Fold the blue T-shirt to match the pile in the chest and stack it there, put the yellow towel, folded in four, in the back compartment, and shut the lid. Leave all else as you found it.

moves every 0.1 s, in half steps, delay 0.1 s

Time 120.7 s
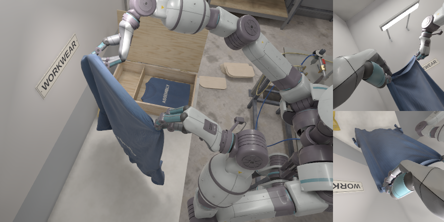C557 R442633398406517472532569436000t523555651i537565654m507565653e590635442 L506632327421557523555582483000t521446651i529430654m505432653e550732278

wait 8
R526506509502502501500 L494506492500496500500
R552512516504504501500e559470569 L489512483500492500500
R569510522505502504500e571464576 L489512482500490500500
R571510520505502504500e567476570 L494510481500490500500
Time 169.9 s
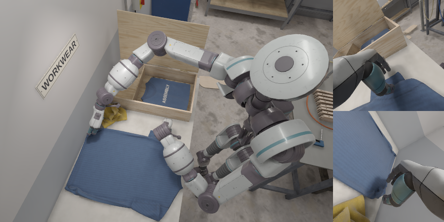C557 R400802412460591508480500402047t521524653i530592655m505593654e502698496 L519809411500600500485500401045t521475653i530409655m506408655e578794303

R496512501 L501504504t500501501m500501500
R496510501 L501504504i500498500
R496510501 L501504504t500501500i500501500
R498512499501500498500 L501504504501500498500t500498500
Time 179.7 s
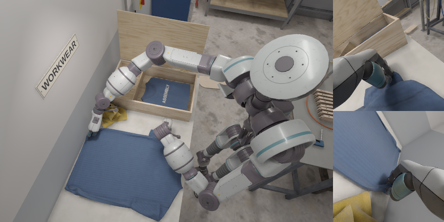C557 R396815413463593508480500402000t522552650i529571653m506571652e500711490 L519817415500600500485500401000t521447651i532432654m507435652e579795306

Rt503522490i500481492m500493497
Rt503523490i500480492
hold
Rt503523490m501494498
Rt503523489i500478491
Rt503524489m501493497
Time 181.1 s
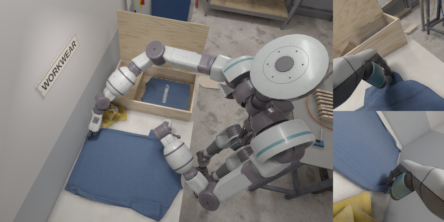C557 R396815413463593508480500402000t523554650i533571654m507567652e500710490 L519817416500600500486500401000t521447651i532432654m507435652e579795306

R501490504 L500480513499498502500
R501488503 L500478513499496502500
R502490505 L499478510498496499500
R501488504 L497476509498496499500
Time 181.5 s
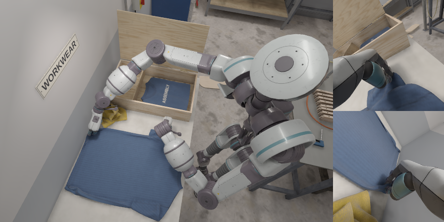C557 R396813414463593508480500402000t523554650i533571654m507567652e500709491 L519813418500600500488500401000t521447651i532432654m507435652e578795308

R501488504 L496474511500496500500
R501488504 L497472514500496500500
R502488507 L495470513500494500500
R502486507 L495468513500494500500
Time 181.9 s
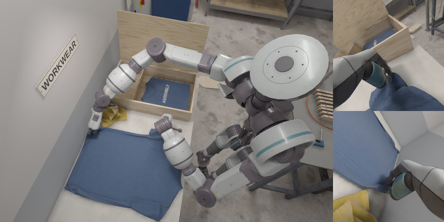C557 R396810415463593508480500402000t523554650i533571654m507567652e501707493 L518806421500600500492500400000t521447651i532432654m507435652e574794311

R502486507 L495468513500494500500
R501484504 L495468513500494500500
R501484504 L495468513500494500500
R501486504 L495472513500496500500
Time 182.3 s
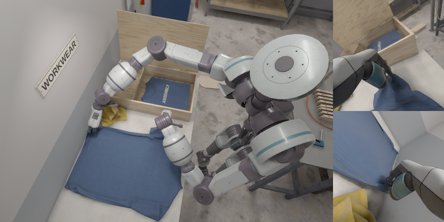C557 R397806416463593508480500402000t523554650i533571654m507567652e502705494 L517799423500600500496500400000t521447651i532432654m507435652e571792314

L497482508
L499494502500498500500
hold
hold
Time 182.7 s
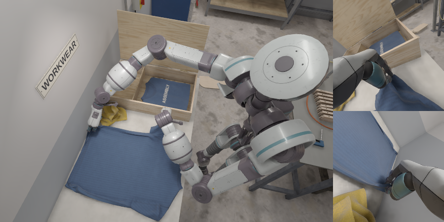C557 R397806416463593508480500402000t523554650i533571654m507567652e502704495 L517797424500600500498500400000t521447651i532432654m507435652e570792315

hold
hold
L502502501
hold
L502500501
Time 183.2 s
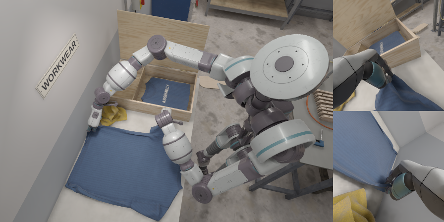C557 R397806416463593508480500402000t523554650i533571654m507567652e502704495 L517797424500600500498500400000t521447651i532432654m507435652e570792315

hold
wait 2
R499500496 L497490484500502500500
R499498491498500499500 L492480468500504500500
R496496488 L488474460500504500500e483478462
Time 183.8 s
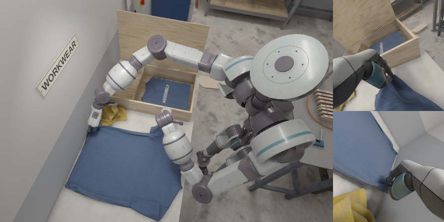C557 R397805416463593508480500402000t523554650i533571654m507567652e501704494 L517795422500600500497500400000t521447651i532432654m507435652e570791312

R496498486 L488476460e475468449
R496498486 L490476461500504500500e478470452
R498500487 L490478461501504498500
R498498489 L490476463501504498500
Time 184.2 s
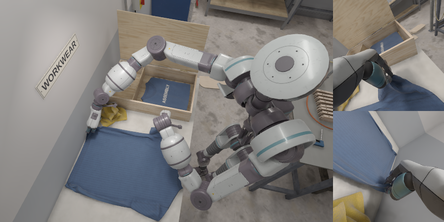C557 R396805413463593507480500402000t523554650i533571654m507567652e500704492 L515790414500600500494500400000t521447651i532432654m507435652e566786303

R498496489 L490474463500504500500
R498498489 L490476461500504500500e485472459
R498500489 L490482461500504500500e481462445
R496500488 L489486458500504500500e487468451
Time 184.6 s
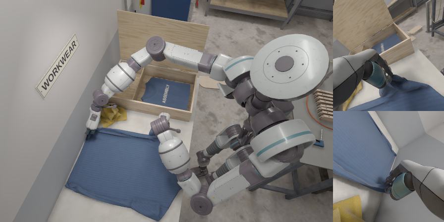C557 R395805411463593507480500402000t523554650i533571654m507567652e500704491 L513785406499600500491500400000t521447651i532432654m507435652e563780295

R498500489 L489490458501506498500
R499502489 L491494459501506498500
R499500491 L491494459500506500500
R497500490 L491496459500506500500
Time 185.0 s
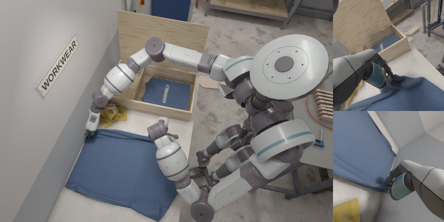C557 R395805408463593507480500402000t523554650i533571654m507567652e499704489 L511783397500600501487500401000t521447651i532432654m507435652e563777288

R497502490 L489496458498506499500
R498502489 L489496458498506499500
R499502491 L488496460500506500500
R499502491 L491498459501506498500
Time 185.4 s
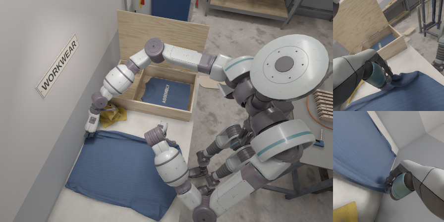C557 R394805406463593507480500402000t523554650i533571654m507567652e498704487 L508782388500600500482500402000t521447651i532432654m507435652e564774282

R499502491 L493496459501506498500
R497500490 L491498459500506500500
R497502490 L489502458498506499500
R499504489 L491508459498506499500
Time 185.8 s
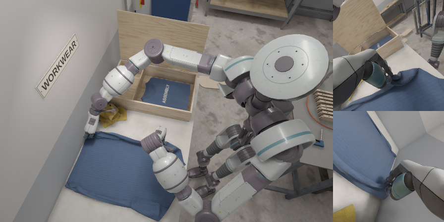C557 R394805404463593507480500402000t523554650i533571654m507567652e497705486 L507782379500600501478501403000t521447651i532432654m507435652e566772277

R499506491 L491512459500508500500
R499504491 L491518459500508500500
R499506491 L490520461500508500500
R497506490 L491520459498508499500
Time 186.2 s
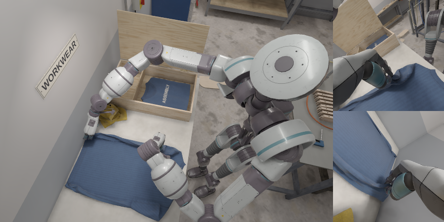C557 R394806402463593507480500402000t523554650i533571654m507567652e496705484 L505785370500600500472500404000t521447651i532432654m507435652e569771273

R497506490 L491520459498506499500
R499506491 L490520461500506500500
R499508491 L491522459500508500500
R499508491 L492522461500508500500
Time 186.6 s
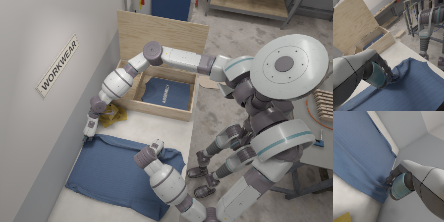C557 R393808400463593507480500402000t523554650i533571654m507567652e496706482 L502789361500600500467500406000t521447651i532432654m507435652e571770269

R499506491 L492522463500508500500
R498506493 L493524466500506500500
R498506493 L494526468499504502500
R500504494 L495528473499504502500
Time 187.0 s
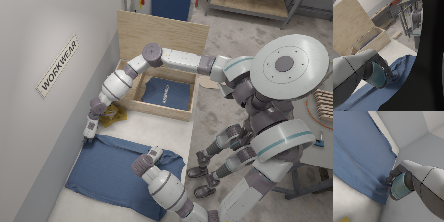C557 R393809399463593507480500402000t523554650i533571654m507567652e495707481 L501793354500600500463500407000t521447651i532432654m507435652e573770267

R500504494 L494528475498506499500
R498504495 L494528475498506499500
R498508495 L494528475500504500500
R498506495 L494530475500504500500
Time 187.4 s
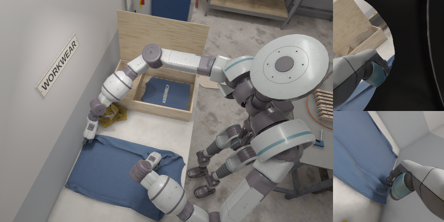C557 R393810397463593507480500402000t523554650i533571654m507567652e495708479 L499800348500600500459500409000t521447651i532432654m507435652e575770265

R500504494 L494526475500504500500
R499502496 L497516484
R500502500
hold
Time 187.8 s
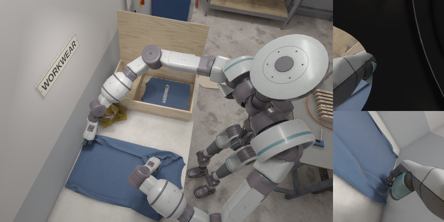C557 R392811396463593507480500402000t523554650i533571654m507567652e494708478 L498805344500600500457500410000t521447651i532432654m507435652e576770264

hold
hold
hold
hold
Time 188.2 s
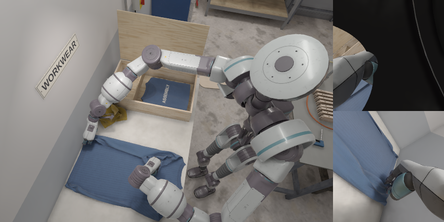C557 R392811396463593507480500402000t523554650i533571654m507567652e494709478 L499805344500600500457500410000t521447651i532432654m507435652e576770264

hold
R498502493 L499510497495494502500
R496506486 L498520493490488503500
R498508480501500498500 L499526491488486504500
R498506480 L499524491488484504500
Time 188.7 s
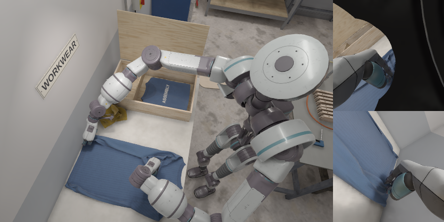C557 R392812395464593507480500402000t523554650i533571654m507567652e494709476 L498808343499600495462495407000t521447651i532432654m507435652e578771263

R496504482 L499524491488484504500
R496506486 L499522491490486503500
R499506491 L498514493493492502500
R499502496
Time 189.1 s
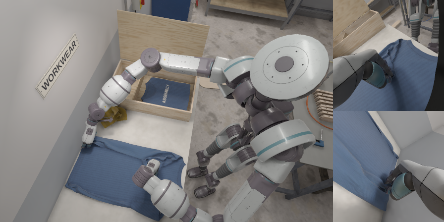C557 R391813391464593507480500402000t523554650i533571654m507567652e493710473 L498812341497599488472488405000t521447651i532432654m507435652e580772263

hold
hold
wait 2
Rt502517493i497484494m500498499 Lt503480491i497514494m500503498
Rt500498500i497498498m499507501 Lt502499498i498500498m499494500
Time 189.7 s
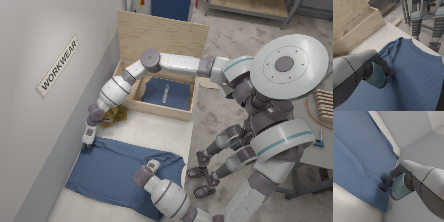C557 R391813391464593507480500402000t523554650i532571654m507567652e493710473 L498813340497599486473486405000t521447651i531432654m507435652e580771263

Rt499482503i498510500m499514502 Lt501515502i499489501m499486502
Rt499479503i498513500m500515502 Lt501519503i500487501m500485502
Rt500480503i499513502 Lt501519503i500488502
Rt500492501i500505501m500504501 Lt500508501i500495501
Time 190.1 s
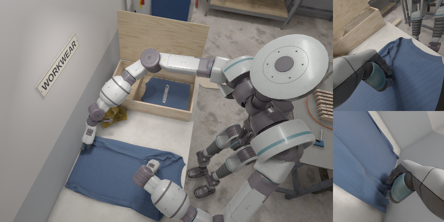C557 R391813391464593507480500402028t521534653i530583654m506583654e493710473 L498813340497599486473486405024t521464653i530420655m506419654e580771263

Lt500502500i500499500m500499500
Rt500501500
Ri500499500m500499500
hold
R501498498 L500498500
R501494498t500499500i500501500m500501500 L501494498t500501500i500499500m500499500
R501486496 L499488496499496502500
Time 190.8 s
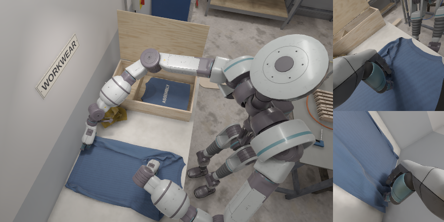C557 R391813391464593507480500402030t522532653i530583655m506583655e493710473 L498813340497599486473486405027t522466653i530419655m506418654e580771263

R505480493 L498480493497492503500
R506472487501500503500t500499500i500501500m500501500 L499474491495490502500t500501500i500499500m500499500
R507466486 L498470489495490502500
R512466483497498503500t500498500i500502500m500502500 L497468484496490505500t500502500i500498500m500498500
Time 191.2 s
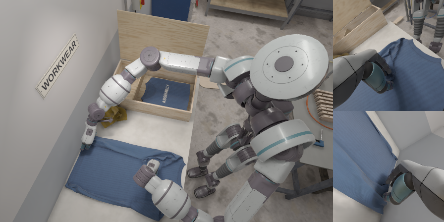C557 R392808389463592508480500402033t522531653i530584655m506584655e492704473 L497808339496599484479483404029t521467653i530417655m506417654e580770260

R515466480492496504500t500499500i500501500m500501500 L496466480497488508500t500501500i500499500m500499500
R519464475490496505500t500497500i500503500m500503500 L496464475497488508500t500503500i500498500m500498500
R518460472489496507500t500499500i500501500m500501500 L497462473497488509500t500501500m500499500
R521464471491494507500t500497500i500503500m500503500 L497462472497488509500t500503500i500497500m500497500
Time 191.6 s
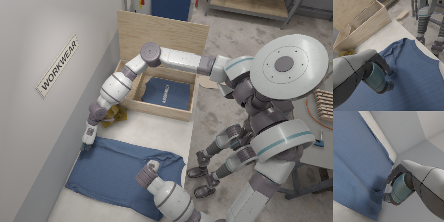C557 R395800384459591502482494402037t521529653i530587655m506587655e493700477 L496800334493598481488480403033t521469653i530416655m506415654e583767256

R521466471492494506500t500499500i499500500m500501500 L497464472497490509500t500501500i500499500m500499500
R518462472490494505500t500496500i500503500m500503500 L495462473495490509500t500503500i500497500m500497500
R518462472489496507500t500497500 L495464473495488509500
R515478482 L495476483
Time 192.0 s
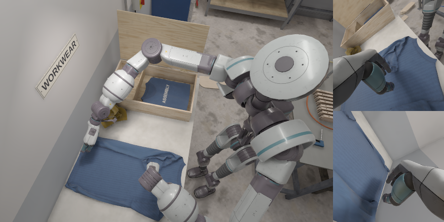C557 R399792377455589494487487402042t521527653i530589655m506589655e494697480 L495792327487597477498477403038t521471653i530413655m506413654e585763251

R505490491497498501500 L498490493
L499500497500500500500
R499504502
hold
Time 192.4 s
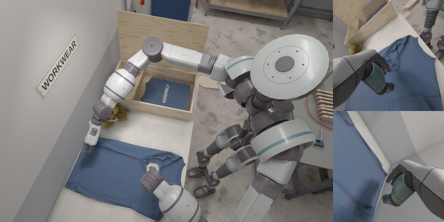C557 R401790375454589492488485402045t521525653i530590655m506590655e494697481 L495790326486596477500476403040t521472653i530412655m506412654e586763251

hold
hold
R500498500
L500500500
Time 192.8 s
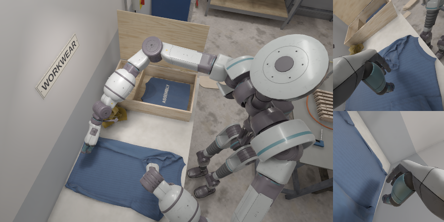C557 R401790375454588492488485402045t521525653i530590655m506590655e495697481 L495790326486596477500476403040t521472653i530412655m506412654e586763251

hold
hold
Le501510509
Le504530525
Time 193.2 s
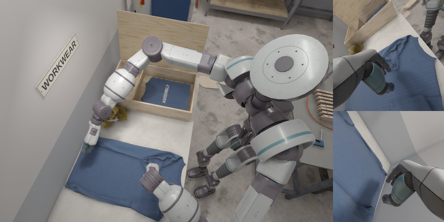C557 R401790375454588492488485402045t521525653i530590655m506590655e495697481 L495790326486596477500476403040t521472653i530412655m506412654e586764251

L499500502e505548540
Le504554548
Le504552550
Le503544547
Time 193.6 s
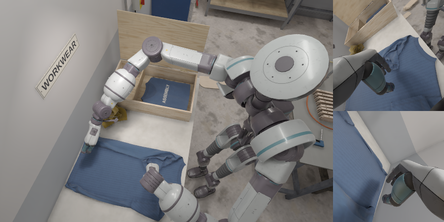C557 R401790375454588492488485402045t521525653i530590655m506590655e495697481 L495790326487596477501477403040t521472653i530412655m506412654e587774260

hold
hold
hold
hold
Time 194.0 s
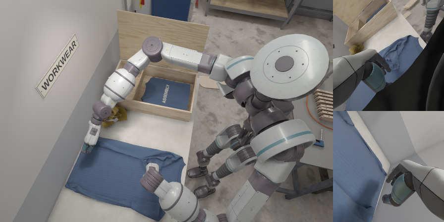C557 R401790375454588492488485402045t521525653i530590655m506590655e495697481 L495790326487596477501477403040t521472653i530412655m506412654e587777264

hold
R493506477i500501500m500501500 L504504482504494506500t500501500
R485510452501502503500t500499500 L508510465509490510500i500499500m500499500
R481514438503502503500 L512516453512488513500
R479508438i500501500m500501500 L513512451512488513500t500502500m500499500e568516481
